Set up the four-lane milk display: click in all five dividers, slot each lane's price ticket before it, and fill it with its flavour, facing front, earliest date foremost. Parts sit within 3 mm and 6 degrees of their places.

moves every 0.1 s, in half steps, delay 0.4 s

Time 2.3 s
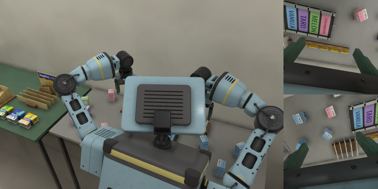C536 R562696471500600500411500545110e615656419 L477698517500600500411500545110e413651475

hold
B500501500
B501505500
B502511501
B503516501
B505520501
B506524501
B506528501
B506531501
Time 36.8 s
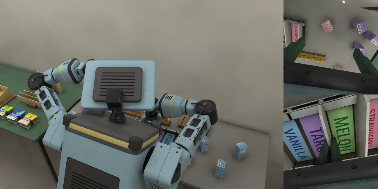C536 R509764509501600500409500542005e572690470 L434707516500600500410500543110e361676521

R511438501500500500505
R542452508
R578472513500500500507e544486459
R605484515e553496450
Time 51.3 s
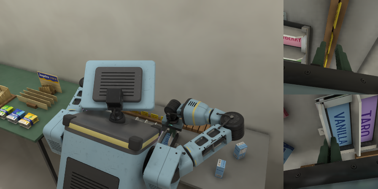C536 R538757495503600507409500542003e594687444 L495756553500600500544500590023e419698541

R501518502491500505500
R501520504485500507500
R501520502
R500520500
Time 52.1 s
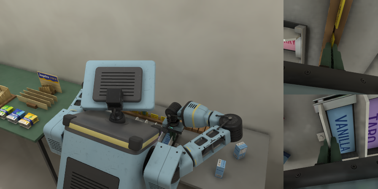C536 R538764495500600500409500542003e594692446 L497763553500600500544500590002e421702540

hold
R501496502
hold
hold
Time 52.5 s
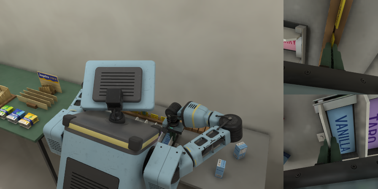C536 R538764495500600500409500542003e594692446 L497763553500600499544500590002e421702540

hold
R500498500500500500517
L500496500
R500482500 L500480500
R500462500 L501460496e500474500
R501438497e499464490 L508436479e506460498
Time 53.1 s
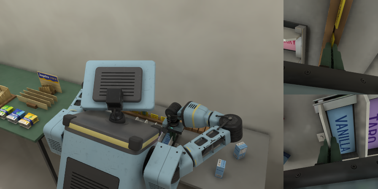C536 R538763495500600500409500542013e594692446 L497763553500600500543500590002e421702540

R505422490500498500540e502456480 L516422457
R519414467500488500540e515460455 L527432425
R536418442498478501538e528468428 L535454399
R549424424498470501500 L541474384
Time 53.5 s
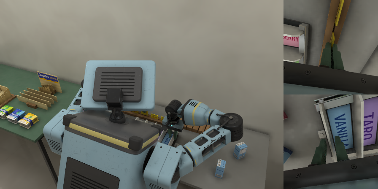C536 R538756495500600500409500542020e594688445 L497755551500600500543500590002e421697540

R555432414500462500500 L542490382
R556434411500458500500 L544496379
R557436413497460499500 L542500380e568486476
R552440419497466499500 L542502380500498500500
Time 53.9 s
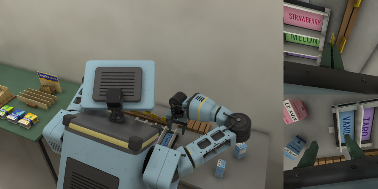C536 R544737484500600500404500528072e599681430 L504744531500600500543500590002e427691538

R544448427498472501500 L542502382
R533462446498482501500 L540504389
R523474466 L536506401
R512486484499498498500 L525510427
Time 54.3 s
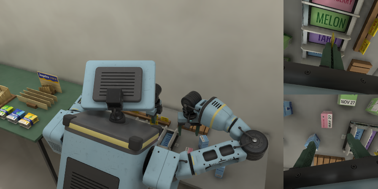C536 R556723465500600500400500500072e604682407 L513743504500600500543500590002e442688533

L515510455
L506508479499500498500
hold
L500500500
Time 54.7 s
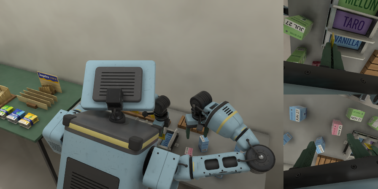C536 R561717456500600500400500491072e604684397 L520745482500600500543500590002e456689525

hold
L500502500
L498520501
L497538499e501514502
L497548499e503520501
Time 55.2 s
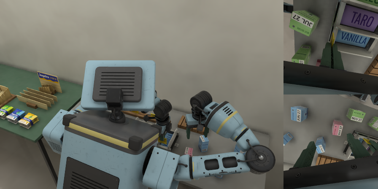C536 R561717456500600500400500491072e604684397 L521746480500600500543500590002e458689524

L500546500e503522501
L500536500e501518502
L501522502
L501510504
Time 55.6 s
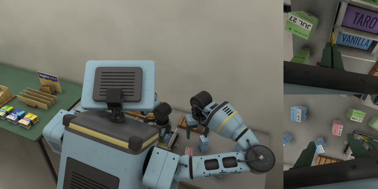C536 R561717456500600500400500491072e604684397 L521753480500600500543500590002e458692525

L502506506
L501508504
L501514502
L500520500
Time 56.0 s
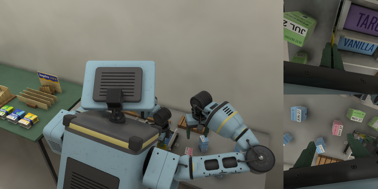C536 R561717456500600500400500491072e604684397 L521758480501600500543500590002e458695525

L500522500
hold
L500504500500500500513
hold
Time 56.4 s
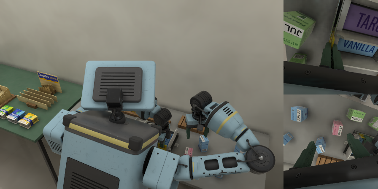C536 R561717456500600500400500491072e604684397 L521761480500600500543500590002e458697525

hold
hold
hold
hold
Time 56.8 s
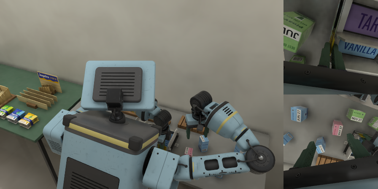C536 R561717456500600500400500491072e604684397 L521763480500600500543500590015e459698525

L500478500
L499456503500500500504
L487442519
L473438540500500500512e462460520
Re499494496 L453454569
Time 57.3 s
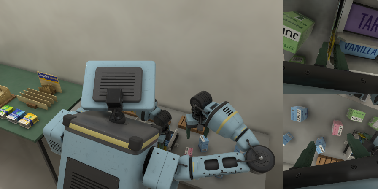C536 R561717456500600500400500491072e604684397 L521761480500600500543500590015e458697525

L435476594
L428492604
L427500607
L427504607
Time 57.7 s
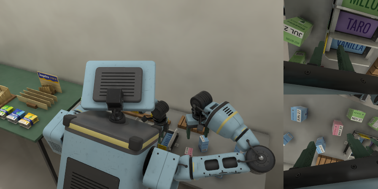C536 R561717456500600500400500491072e604684397 L515749489501600500543499590030e450690530

L427504607501502502500e402504520
L427504607e407500512
L427502607
L425502608
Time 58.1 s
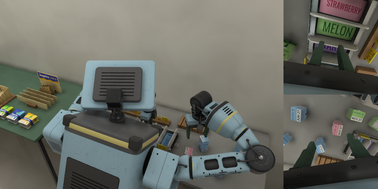C536 R561717456500600500400500491072e604684397 L499748513501600500543500590030e427692539

R500500500 L426502605
L426504605e436508495
L428504604e443504493
L431502599e456502493
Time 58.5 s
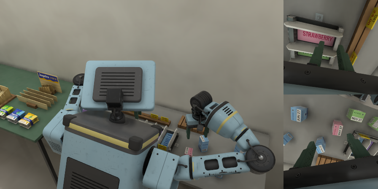C536 R561717456500600500400500491072e604684397 L484749536501600500544500590030e406693541

L436502591e467504494
L452502567e482504497
L470500543500500500500e491502499
L486500521
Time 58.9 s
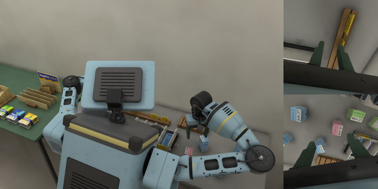C536 R561717456500600500400500491072e604684397 L468750559501600500544500590030e393695540

hold
hold
hold
L515514493
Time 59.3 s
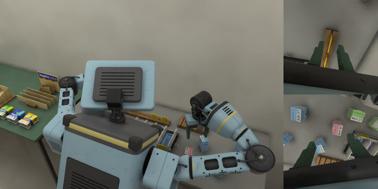C536 R561717456500600500400500491072e604684397 L461750570501600499543500590030e390695539

L526530488500502500491
L523546486
L514554491500500500494
L507546496
L503532497
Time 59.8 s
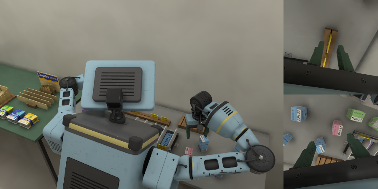C536 R561717456500600500400500491072e604684397 L463753569501600500544500590022e392697539

L502516499
hold
hold
L498500501500500500484
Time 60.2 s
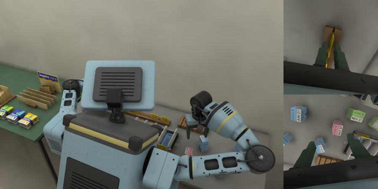C536 R561717456500600500400500491072e604684397 L465763568501600500544500590016e394702540

hold
hold
hold
hold
hold
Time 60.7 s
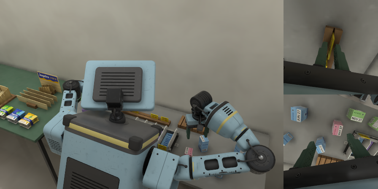C536 R561717456500600500400500491072e604684397 L465763568501600500544500590007e394702540

L500478500e500484500
L501454497e497472499
L508428487e499466498
L518416469e506460498
L533432439
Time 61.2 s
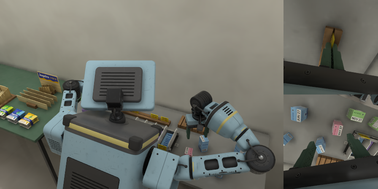C536 R561717456500600500400500491072e604684397 L465762568501600500544500590002e394701540

L546460414
L556484397
L559494389
L560500385e554488504
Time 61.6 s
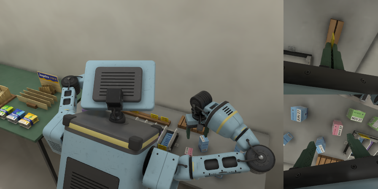C536 R561717456500600500400500491072e604683397 L469746560501600500544500590002e395693540

L562500384e568486502
L560500385498498501500e575488499
L561500387e582488495
L561500387e589488489
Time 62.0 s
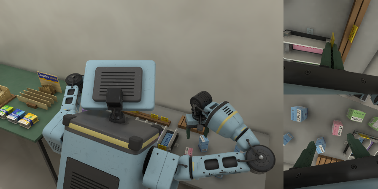C536 R561717456500600500400500491072e604683397 L481744536500600500544500590002e404691540

L561500387
L558502392
L553504402
L538506427
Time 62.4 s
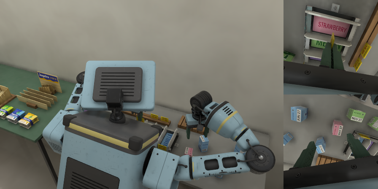C536 R561717456500600500400500491072e604683397 L494744511500600500543500590002e423688539

L524508455
L512506479
L503502495
hold
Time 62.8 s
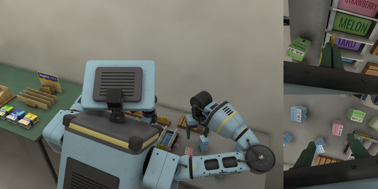C536 R561717456500600500400500491072e604683397 L505745490499600500543501590002e441687533

hold
L500500500
hold
L499510498
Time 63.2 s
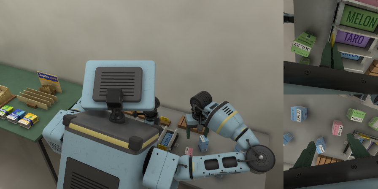C536 R561717456500600500400500491072e604683397 L506745487500600499543501590002e444688532

L499530496e501508502
L499546496
L499550498
L500542500
L501530502
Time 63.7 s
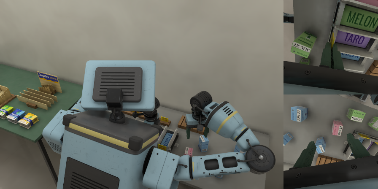C536 R561717456500600500400500491072e604684397 L506748487500600499543501590002e444689532

L501516502
L501508504
L502506506
L501512504
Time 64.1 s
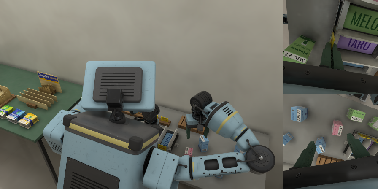C536 R561717456500600500400500491072e604684397 L506757487500600499543501590002e445694533

L500518500502498499500
L500520500
L500516500
L500508500
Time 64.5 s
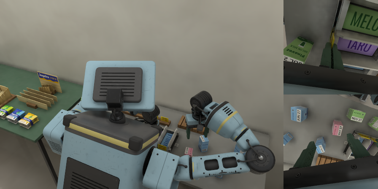C536 R561717456500600500400500491072e604684397 L506760487500600499543501590002e445695533

L500504500500500500513
hold
hold
hold
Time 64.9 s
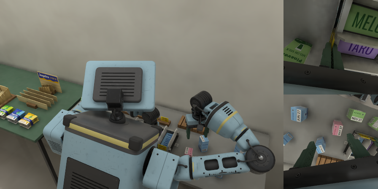C536 R561717456500600500400500491072e604684397 L506762487500600500543500590002e445697533

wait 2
L500480500
L501460504500500500505
L500442519e486466502
L501434542500500500514e477462505
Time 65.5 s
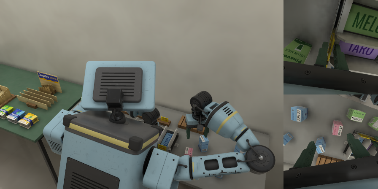C536 R561717456500600500400500491072e604684397 L506763487500600500543500590015e445697533

L501446575e462474512
L499468605e453492517
L500484620500502500500e457502516
L500498621e464504511
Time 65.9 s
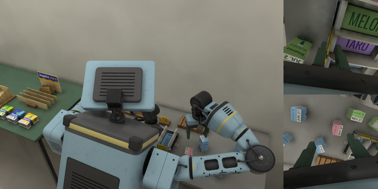C536 R561717456500600500400500491072e604683397 L506753490500600500543500590027e442690534

L500502621
L502504619500500500500
L499512611
L500510601
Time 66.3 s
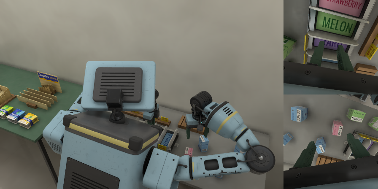C536 R561717456500600500400500491072e604684397 L507747513500600499543500590030e433690537

L501512571
L501512544502502499500
L502510520
hold
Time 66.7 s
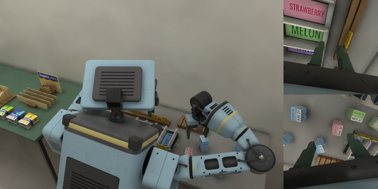C536 R561717456500600500400500491072e604683397 L508748538500600499544501590030e431693538

hold
hold
L513514494e510500497
L522530491500500500492
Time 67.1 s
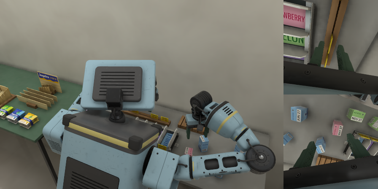C536 R561717456500600500400500491072e604683397 L508750547500600499544501590030e431695538

L522544491
L515548495500500500493
L508544498
L502532499
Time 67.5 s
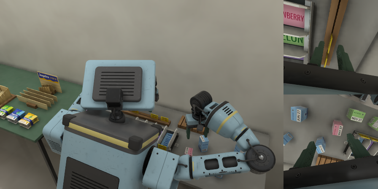C536 R561717456500600500400500491072e604684397 L510753546500600500544500590029e434696537

L500516500
hold
hold
L500500500500500500484
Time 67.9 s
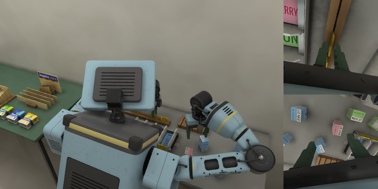C536 R561717456500600500400500491072e604683397 L512762545500600499545501590016e436701537

hold
hold
hold
hold
